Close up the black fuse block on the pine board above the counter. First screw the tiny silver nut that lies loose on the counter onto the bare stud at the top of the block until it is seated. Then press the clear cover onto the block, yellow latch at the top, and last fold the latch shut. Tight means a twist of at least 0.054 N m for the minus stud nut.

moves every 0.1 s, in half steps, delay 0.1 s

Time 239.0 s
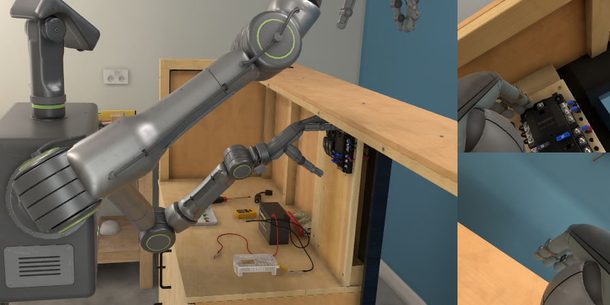C515 R574508553500600500598500519114t518487647i525624648m505625649r485625645l467623622e513518504 L570596626595531507470595489114t518513647i525376648m504374649r485375645l467377622e450663634

L514504415
L515500409
R499500494 L506484428m501505501
L495472459m501506501r501502501
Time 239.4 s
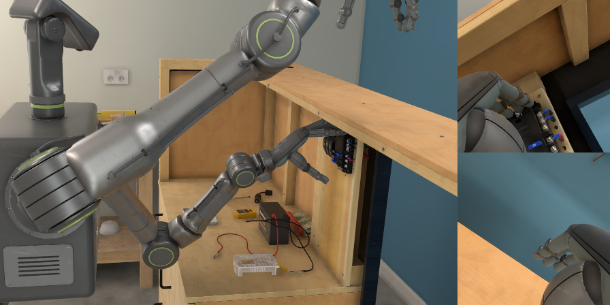C515 R574508552500600500598500519114t518487647i525624648m505625649r485625645l467623622e514518504 L572596614595530508471595488114t518513647i525376648m504373649r483371643l467377622e456668618

L480466509r502505502
L473468554
L477486585m500499500
R494498499 L488502593r500500499
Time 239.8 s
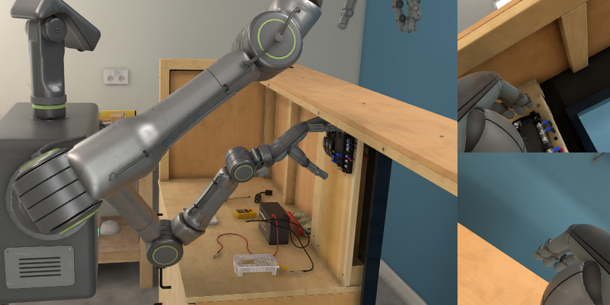C515 R574508553500600500598500519114t518487647i525624648m505625649r485625645l467623622e513518504 L569592619595531507470595489114t518513647i525376648m505377649r485375645l467377622e455664628

L501520565r500499499
L510532524m500499500
R500500490 L513528474
L515516436
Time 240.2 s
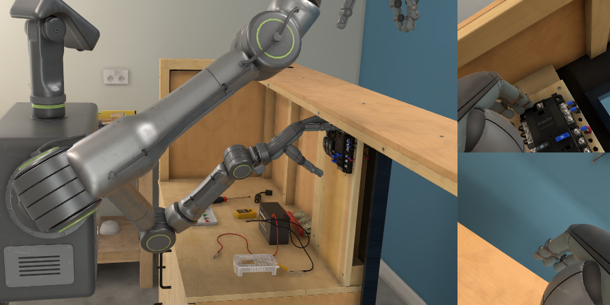C515 R574508553500600500598500519114t518487647i525624648m505625649r485625645l467623622e513518504 L570596627595531507470595489114t518513647i525376648m505376649r485375644l467377622e450662636

L514504415
L515500409
L506486428m502505501
L495472461m501506501r500502501
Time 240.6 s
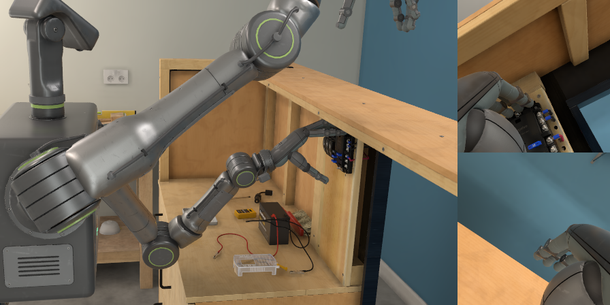C515 R574508552500600500598500519114t518487647i525624648m505625649r485625645l467623622e513518504 L572596614595530508471595488114t518513647i525376648m505373649r484371643l467377622e456668618

L480466509r502505502
L471468552r500502501
L477484585m500499500
L488502593
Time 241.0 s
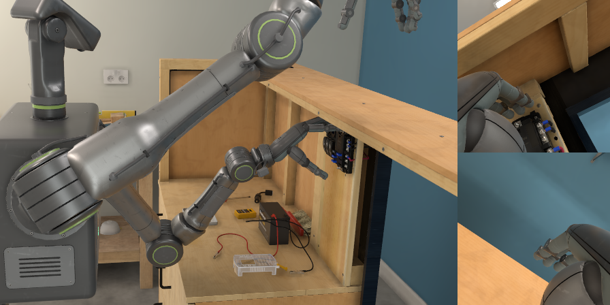C515 R574508552500600500598500519114t518487647i525624648m505625649r485625645l467623622e513518504 L569592618595531507470595489114t518513647i525376648m505377649r485375645l467377622e455664628

L501520565
L508532524
L513528472
L515516436r500499500
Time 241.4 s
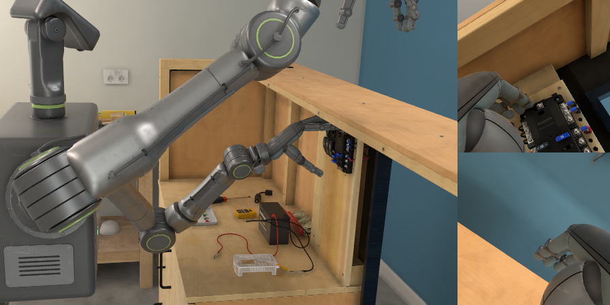C515 R574508553500600500598500519114t518487647i525624648m505625649r485625645l467623622e514518504 L570596626595531507470595489114t518513647i525376648m504374649r485375645l467377622e450663634

L514504415
L515500409
L506486430m501505501r501503500
L495472461m501505501
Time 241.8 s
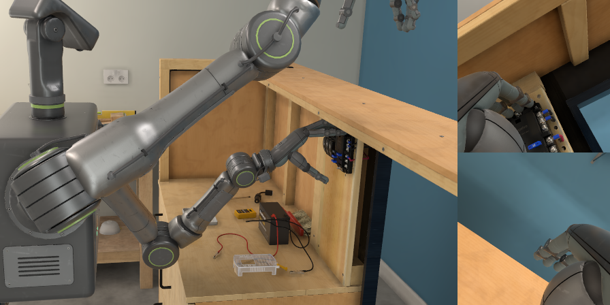C515 R574508552500600500598500519114t518487647i525624648m505625649r485625645l467623622e513518504 L572596614595530508471595488114t518513647i525376648m505373649r483370644l467377622e456668618

L480466509m501504500r502505501
L471468552m500502500
L477486585m500499500
L488502593
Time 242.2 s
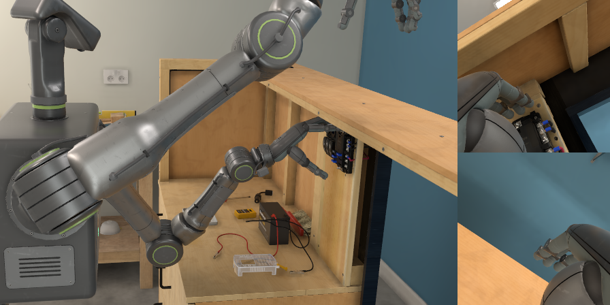C515 R574508552500600500598500519114t518487647i525624648m505625649r485625645l467623622e513518504 L569592619595531507470595489114t518513647i525376648m505377649r485375645l467377622e455664628

L501520565r500499500
L510532524
L513528472
L515516436
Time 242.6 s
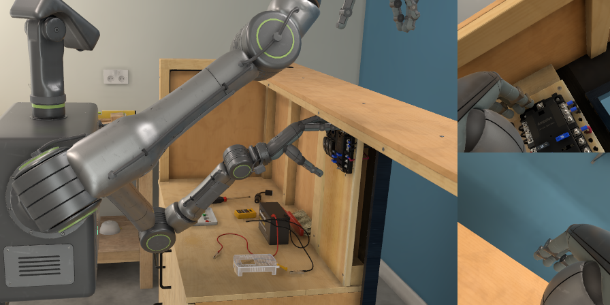C515 R574508553500600500598500519114t518487647i525624648m505625649r485625645l467623622e514518504 L570596626595531507470595489114t518513647i525376648m505374649r485374645l467377622e450663634

L514504415
L515500409
L506486430m501505501
L495472461m501506501r500503500
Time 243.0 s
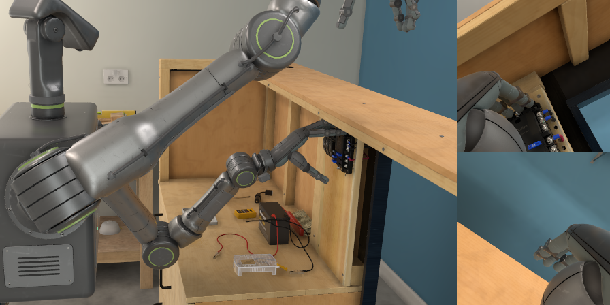C515 R573508552500600500598500519114t518487647i525624648m505625649r485625645l467623622e514518504 L571597615595530508471595488114t518513647i525376648m505372649r484372644l467377622e455667622

L480466509r502506501
L471468552r500502500
L478486583m500499500
L488500593r500499500
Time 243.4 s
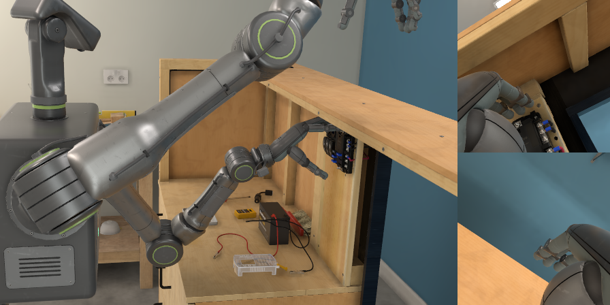C515 R574508552500600500598500519114t518487647i525624648m505625649r485625645l467623622e513518504 L569592619595531507470595489114t518513647i525376648m505377649r485376644l467377622e455664628

L498504569m499498500
L500504536
hold
L498498498
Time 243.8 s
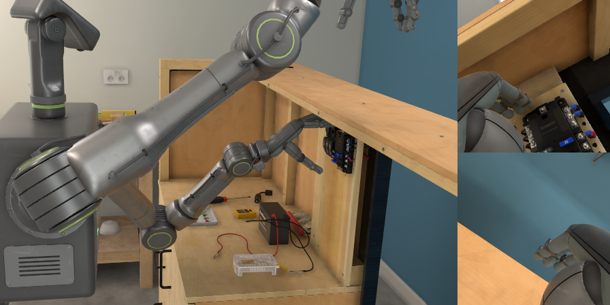C515 R574508553500600500598500519114t518487647i525624648m505625649r485625645l467623622e513518504 L569593628595531507470595488114t518513647i525376648m505376649r485375644l467377622e451660638

hold
hold
L503512496
L506524487
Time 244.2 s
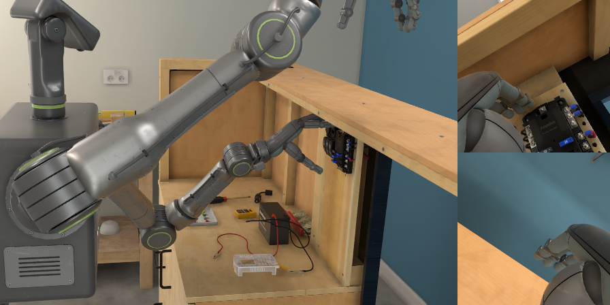C515 R574508553500600500598500519114t518487647i525624648m505625649r485625645l467623622e513518504 L569593628595531507470595489114t518513647i525376648m504375649r485375644l467377622e450660638

L511526461
L513514433
L515504413
L515498409m501503500
